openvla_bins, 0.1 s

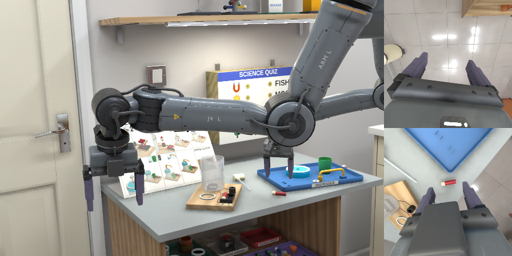R 308 160 1636, 10 93 36, 94 3 -34, 70. L -165 156 997, -2 94 34, 96 -8 27, 94. Base. Camera 570, -4 -98 -20

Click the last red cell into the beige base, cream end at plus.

128 131 129 128 128 128 189 128 128 128 128 128 128 255 128 128 128
